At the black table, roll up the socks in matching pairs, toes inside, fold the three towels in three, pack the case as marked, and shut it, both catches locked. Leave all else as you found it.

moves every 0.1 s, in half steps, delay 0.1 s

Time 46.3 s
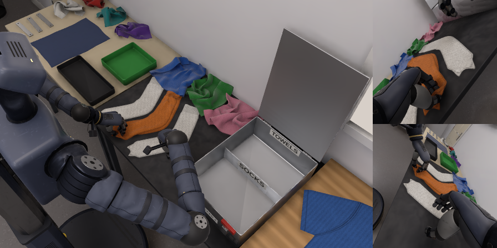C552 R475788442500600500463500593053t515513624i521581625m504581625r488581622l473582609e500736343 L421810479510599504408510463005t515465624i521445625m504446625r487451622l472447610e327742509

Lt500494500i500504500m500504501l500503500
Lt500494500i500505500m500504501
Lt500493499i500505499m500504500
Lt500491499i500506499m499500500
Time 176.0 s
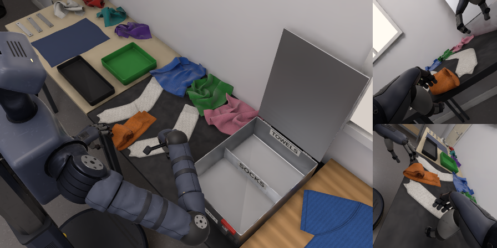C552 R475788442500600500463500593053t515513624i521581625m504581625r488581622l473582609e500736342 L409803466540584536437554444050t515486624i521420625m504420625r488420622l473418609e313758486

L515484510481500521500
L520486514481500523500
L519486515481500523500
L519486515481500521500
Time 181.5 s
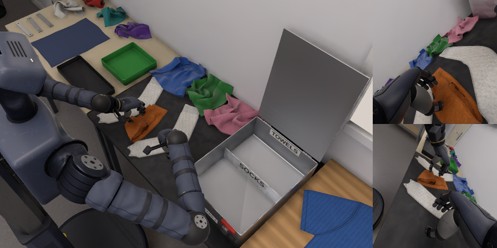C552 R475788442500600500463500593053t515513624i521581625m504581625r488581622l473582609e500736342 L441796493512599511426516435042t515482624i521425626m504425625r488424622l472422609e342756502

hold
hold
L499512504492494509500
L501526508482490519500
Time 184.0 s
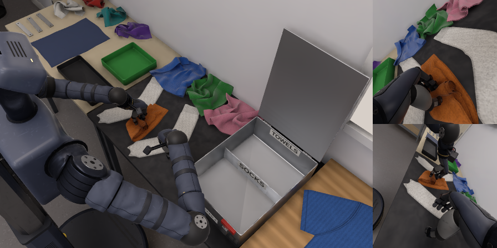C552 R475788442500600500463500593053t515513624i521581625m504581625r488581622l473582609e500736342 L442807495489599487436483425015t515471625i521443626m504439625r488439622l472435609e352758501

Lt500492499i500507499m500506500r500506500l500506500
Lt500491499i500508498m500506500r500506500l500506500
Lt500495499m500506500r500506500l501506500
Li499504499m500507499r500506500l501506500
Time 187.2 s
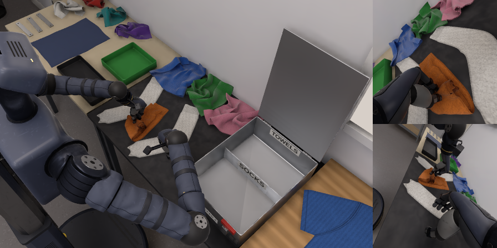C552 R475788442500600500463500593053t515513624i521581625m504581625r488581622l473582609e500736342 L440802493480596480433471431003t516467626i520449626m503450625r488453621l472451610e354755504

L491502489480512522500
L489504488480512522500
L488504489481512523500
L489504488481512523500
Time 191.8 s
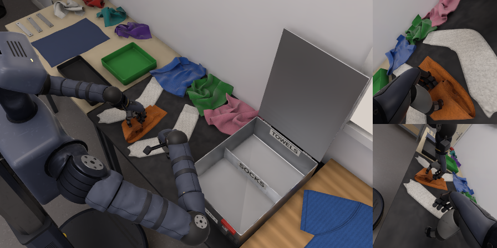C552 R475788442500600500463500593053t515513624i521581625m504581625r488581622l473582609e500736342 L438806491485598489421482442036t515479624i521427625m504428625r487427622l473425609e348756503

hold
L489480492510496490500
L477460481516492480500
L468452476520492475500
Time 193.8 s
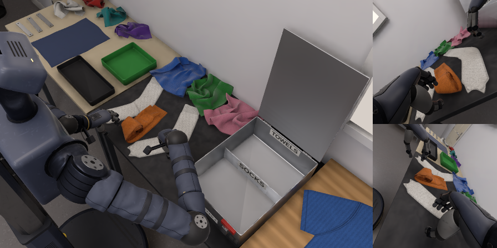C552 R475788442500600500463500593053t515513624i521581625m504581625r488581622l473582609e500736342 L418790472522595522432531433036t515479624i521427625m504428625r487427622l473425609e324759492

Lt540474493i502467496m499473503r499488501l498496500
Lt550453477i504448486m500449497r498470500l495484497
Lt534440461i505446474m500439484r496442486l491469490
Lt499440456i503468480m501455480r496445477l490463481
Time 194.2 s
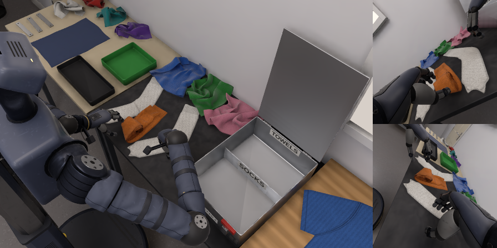C552 R475788442500600500463500593053t515513624i521581625m504581625r488581622l473582609e500736342 L418790472522595522432531433044t556455618i523393622m504398629r486412623l470419609e324759492

Lt491464472i502487489r498470483l493472481
Lt486483488i501494493m500488489r499490491
Lt492496499i501495495m500492492r500494493l499494493
L500504500501500498500t495498500l500497497
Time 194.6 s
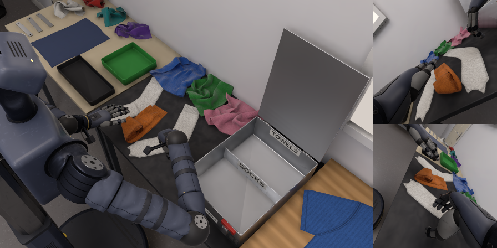C552 R475788442500600500463500593053t515513624i521581625m504581625r488581622l473582609e500736342 L418790472522595522432531433027t560398575i527360601m504352608r483361603l460380588e324759492

L501520496505500496500i500499499
L500538493507500493500r500499499
L500546490510500490500
L500548490510500490500
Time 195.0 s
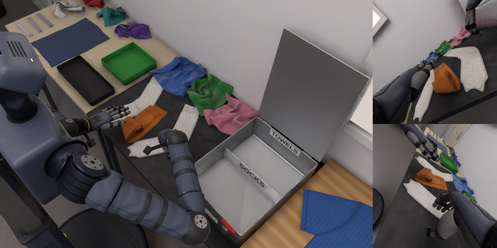C552 R475788442500600500463500593053t515513624i521581625m504581625r488581622l473582609e500736342 L418794471525594524433535434029t555396575i527357597m504347602r483355597l460377585e323760490

L500548490510500490500e497510483
L501546491510500490500e501510484
L500546490510500490500e503512482
L500546490510500490500e503512482
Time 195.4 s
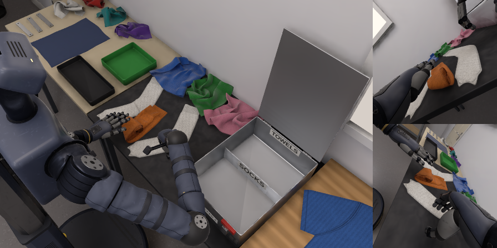C552 R475788442500600500463500593053t515513624i521581625m504581625r488581622l473582609e500736342 L418804470532590531436545437029t555396575i527356597m504347602r483355597l460377585e321762486

L502536494
L503524500
L500520503
L500520503
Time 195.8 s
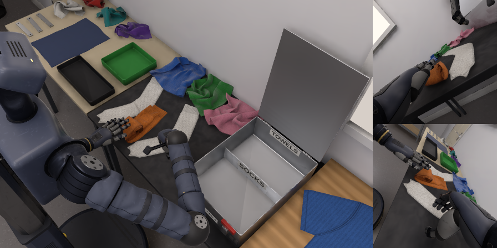C552 R475788442500600500463500593053t515513624i521581625m504581625r488581622l473582609e500736342 L419812469536586535438550439029t555396575i527356597m504347602r483355597l460377585e322764483

L502520501
L502518501
L503518502
L503516502
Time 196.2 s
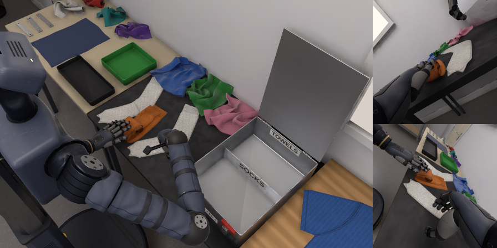C552 R475788442500600500463500593053t515513624i521581625m504581625r488581622l473582609e500736342 L419816469535587535438550439029t555396575i527356597m504347602r483355597l460377585e323765482

L502510501
L500504500
hold
hold
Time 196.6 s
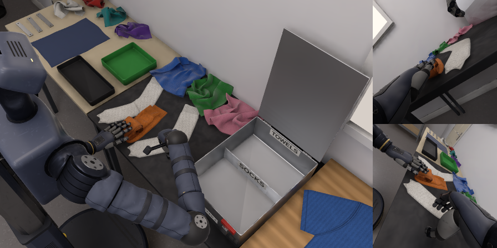C552 R475788442500600500463500593053t515513624i521581625m504581625r488581622l473582609e500736342 L420818469536587535438550439029t555396575i527356597m504347602r483355597l460377585e323765482

L507500507
L515502517
L520502521
L520502521
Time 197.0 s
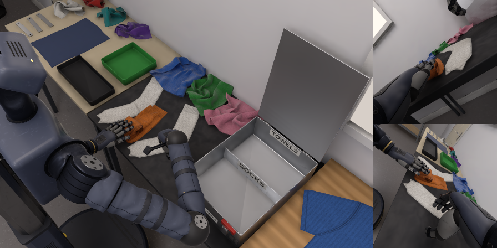C552 R475788442500600500463500593053t515513624i521581625m504581625r488581622l473582609e500736342 L422819472535587535438550439029t555396575i527356597m504347602r483355597l460377585e324765482

L521502519
L519502518
L519502518e516498511
L520502521
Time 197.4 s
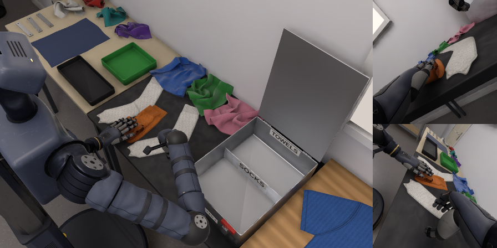C552 R475788442500600500463500593053t515513624i521581625m504581625r488581622l473582609e500736342 L426819476535587535438550439029t555396575i527356597m504347602r483355597l460377585e326766484

L520502521
L520502521
L519502518
L519502518
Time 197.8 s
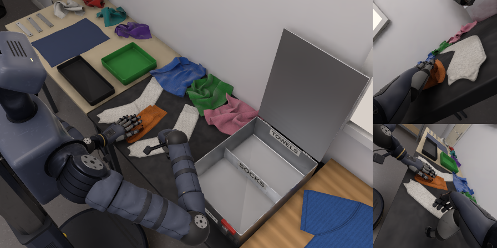C552 R475788442500600500463500593053t515513624i521581625m504581625r488581622l473582609e500736342 L430820480535587535438550439029t555396575i527356597m504347602r483355597l460377585e330765486

L519502518
L516502519
L511502512
hold
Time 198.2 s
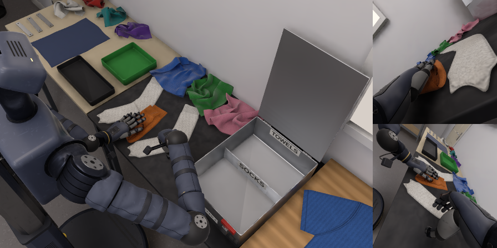C552 R475788442500600500463500593053t515513624i521581625m504581625r488581622l473582609e500736342 L434820484535587535438550439029t555396575i527356597m504347602r483355597l460377585e332766487

hold
hold
L490488490499500502500
L482478480495500504500
L479474478495500504500
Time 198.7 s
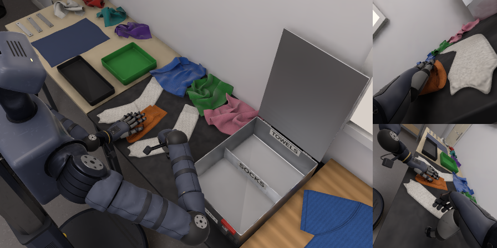C552 R475788442500600500463500593053t515513624i521581625m504581625r488581622l473582609e500736342 L433820484535587535438550439029t555396575i527356597m504347602r483355597l460377585e332765487

L477478477497500505500e489494505
L473486472498500503500
L468496468
L465502466
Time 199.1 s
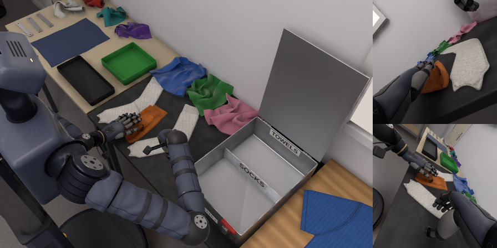C552 R475788442500600500463500593053t515513624i521581625m504581625r488581622l473582609e500736342 L428815478533589532437546438029t555396575i527356597m504347602r483355597l460377585e329764487

L464502465
L464502465
L466504469
L479512481e495500494
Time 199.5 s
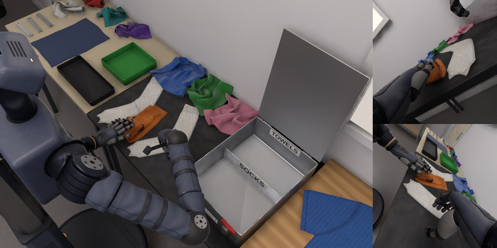C552 R475788442500600500463500593053t515513624i521581625m504581625r488581622l473582609e500736342 L421815471533589532437546438029t555396575i527356597m504347602r483355597l460377585e323764484

L493520493
L500524500
L500524500
L500514500
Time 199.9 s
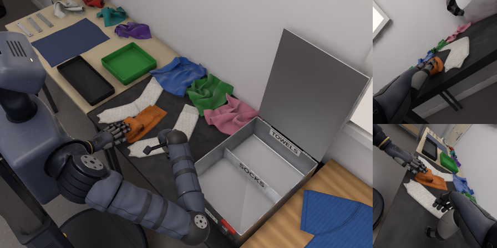C552 R475788442500600500463500593053t515513624i521581625m504581625r488581622l473582609e500736342 L418819468533589532437546438029t555396575i527356597m504347602r483355597l460377585e323765482

hold
hold
L507502507
L514502515499500502500
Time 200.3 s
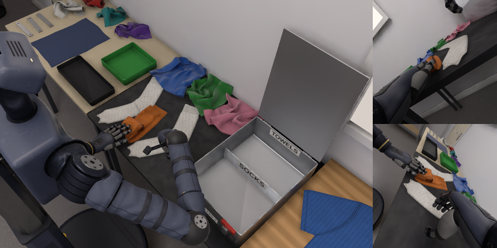C552 R475788442500600500463500593053t515513624i521581625m504581625r488581622l473582609e500736342 L418821468533589532437546437029t555396575i527356597m504347602r483355597l460377585e323765482

L519502518
L519502518
L519502518
L519502518499500502500
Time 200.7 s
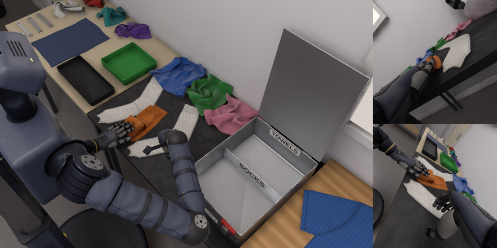C552 R475788442500600500463500593053t515513624i521581625m504581625r488581622l473582609e500736342 L422821472532589532436545437029t555396575i527356597m504347602r483355597l460377585e325765483

L517504517
L519504518
L519502518
L517502517497500500500e515498513
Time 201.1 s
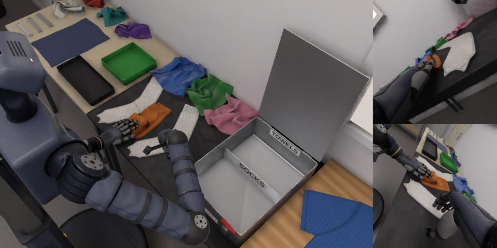C552 R475788442500600500463500593053t515513624i521581625m504581625r488581622l473582609e500736342 L426822476531590531436544437029t555396575i527356597m504347602r483355597l460377585e328766484

L517502517
L518504520499500502500
L519504518
L519504518
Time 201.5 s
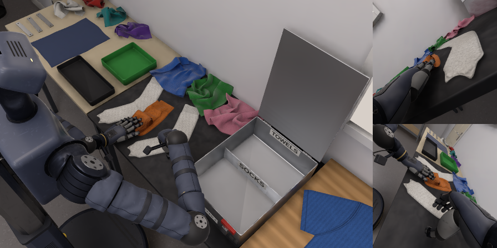C552 R475788442500600500463500593053t515513624i521581625m504581625r488581622l473582609e500736342 L430823480531590530436543437030t555396575i527356597m504347602r483355597l460377585e330766486

L517502517
L515504517499500502500
L509502511
hold
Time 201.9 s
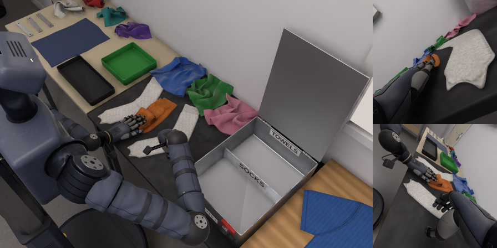C552 R475788442500600500463500593053t515513624i521581625m504581625r488581622l473582609e500736342 L433823483530590530436543437030t555396575i527356597m504346601r483355597l460377585e333766487

hold
L502478504496500502500
L503454509494500505500
L505442513494500505500m500501501e501480530
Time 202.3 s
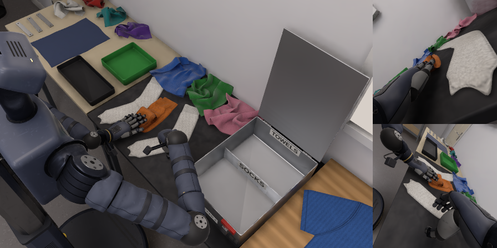C552 R475788442500600500463500593053t515513624i521581625m504581625r488581622l473582609e500736342 L434820484530591529435541436030t555396575i527356597m504346602r483355597l460377585e333765488

L505442513495500507500
L505442513495500507500
L506444512493500507500
L511450515489502512500m500499499
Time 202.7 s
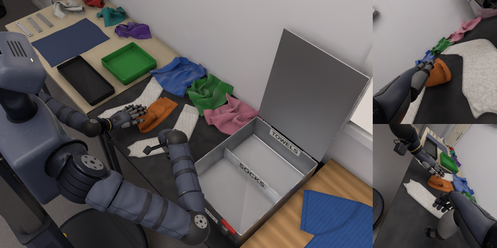C552 R475788442500600500463500593053t515513624i521581625m504581625r488581622l473582609e500736342 L434808486525593525434536434029t555396575i527356597m504347602r483355597l460377585e333761494

L520456521486504517500
L523458523482504519500
L523460523482504519500e537472538
L521460522482504519500
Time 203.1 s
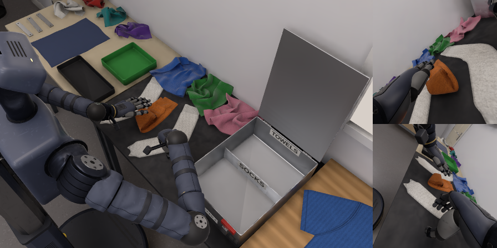C552 R475788442500600500463500593053t515513624i521581625m504581625r488581622l473582609e500736342 L438799490514598514429520433030t555396575i527356597m504346602r483355597l460377585e338758500

L520462521483504517500
L514476512489504512500
hold
hold
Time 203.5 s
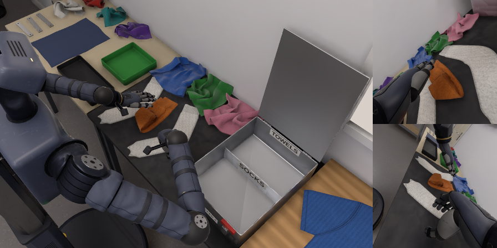C552 R475788442500600500463500593053t515513624i521581625m504581625r488581622l473582609e500736342 L441793493504600504425505434030t555396575i527356597m504346602r483355597l460377585e345753506

hold
Lt503502501i500502502m500501501
Lt519519511i498510510m500507506r500502503
Lt521547530i496518517m500519516r502510510l502503504
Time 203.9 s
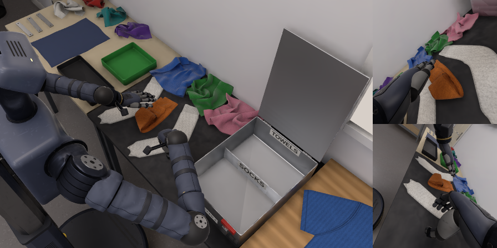C552 R475788442500600500463500593053t515513624i521581625m504581625r488581622l473582609e500736342 L441793493504600504425506434030t558398576i527358599m504347602r483355597l460377585e345753506

Lt499575543i495526520m500532519r503524519l505508509
Lt456588538i496526516m500536515r504529518l509515515
Lt446569520i498519510m499524508r503523512l509516513
Lt459535504m500513502r502515506l506509507
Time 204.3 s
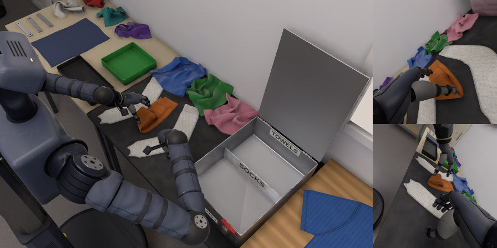C552 R475788442500600500463500593053t515513624i521581625m504581625r488581622l473582609e500736342 L441793493504600504425506434084t547486625i521388622m504386624r486383618l468389597e345753506

L500498500t482517497m500505501
Lt490508497l501501501
L500500500t495493499i500509501m500509500r500509500l501506504
L500502503499500502500t497485501i500512502m500512500r500512500l501509505
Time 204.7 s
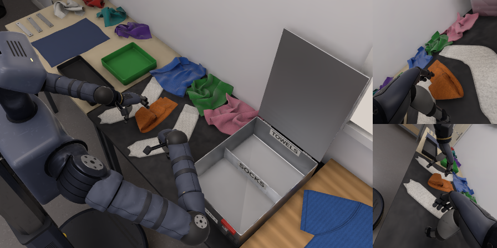C552 R475788442500600500463500593053t515513624i521581625m504581625r488581622l473582609e500736342 L441793493504600504425506434096t517511623i521394624m504394625r488394622l472396602e345753506

L500504503t499484501i500513501m500512500r500511500
L502504504497500500500t499487500i500512500m500512500r500512500l500508503
L503504502t500489500i500510500m500512500r500512500l500510503
L502504504499500502500t500496500i500510500m500512500r500512500l500508502
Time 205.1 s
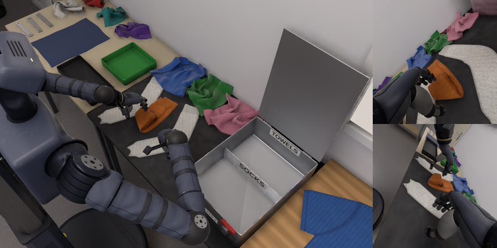C552 R475788442500600500463500593053t515513624i521581625m504581625r488581622l473582609e500736342 L441794494503600503425504434065t515491624i521412626m504411625r488410622l472407608e345752506

L502504501t500496500i500504500m500505500r500505500l500508501
L502504501499500502500i500504500m500504500r500504500l500506500
L500504503i500501500m500501500
L502502504t501491499i500505499m500503499
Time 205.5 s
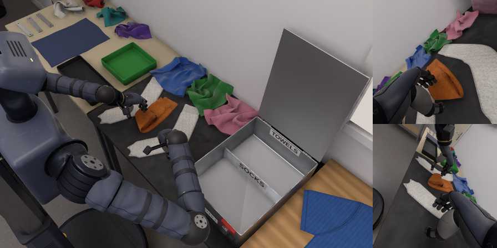C552 R475788442500600500463500593053t515513624i521581625m504581625r488581622l473582609e500736342 L441794494502600502425503434052t515486624i521419626m504419625r488419622l472418609e346753506

L502504504499500502500t500498500i500502500m500501500
L502504504t500502500
L502504504499500502500i500499500
hold
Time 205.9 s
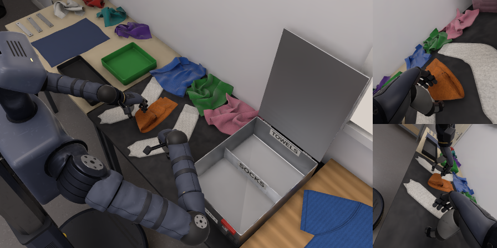C552 R475788442500600500463500593053t515513624i521581625m504581625r488581622l473582609e500736342 L442795495501600501425502434048t515484624i521421626m504420625r488420622l472418609e346753506

L502504501499500502500
L503504502
hold
L502500501
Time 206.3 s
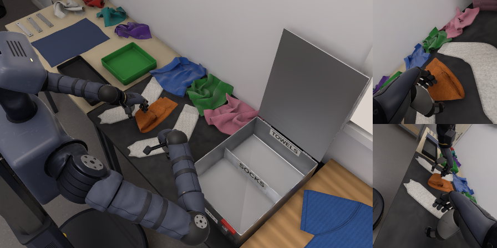C552 R475788442500600500463500593053t515513624i521581625m504581625r488581622l473582609e500736342 L442796496500600500425500434050t515486624i521421625m504420625r488420622l472418609e347753506

hold
hold
L500510500499500502500
L500522500498500503500
L500528497496500502500
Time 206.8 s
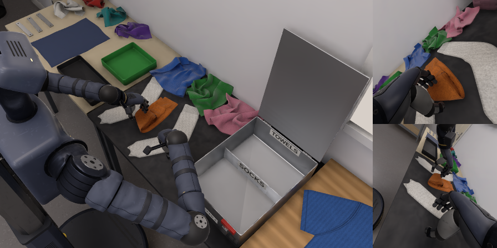C552 R475788442500600500463500593053t515513624i521581625m504581625r488581622l473582609e500736342 L442798496499600500425500434050t515486624i521421625m504420625r488420622l472418609e347753506

L500528497
L500526500498500503500
L500526500
L500526500498500503500
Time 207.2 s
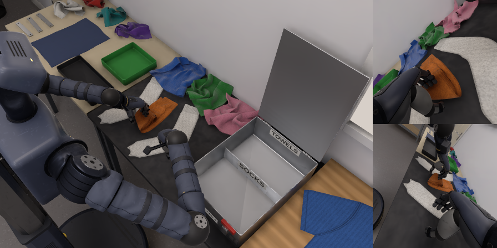C552 R475788442500600500463500593053t515513624i521581625m504581625r488581622l473582609e500736342 L442803496497600498425497434050t515486624i521421625m504420625r488420622l472418609e347754504

L498524496
L488514486
L471508475e481500499
L463506469
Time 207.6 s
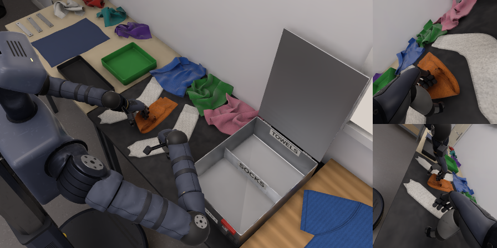C552 R475788442500600500463500593053t515513624i521581625m504581625r488581622l473582609e500736342 L441807494497600497425496434050t515486624i521421625m504420625r488420622l472418609e347756503

L460506470
L461506468m499501500
L461506468
L461506468
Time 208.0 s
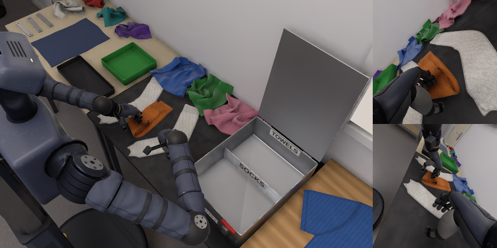C552 R475788442500600500463500593053t515513624i521581625m504581625r488581622l473582609e500736342 L434807488497600498425497434050t515486624i521420625m504420625r488420622l472418609e341756502

L461506468i501500500
L461506468498500503500
L461504468m500501500
L461504468r499500500
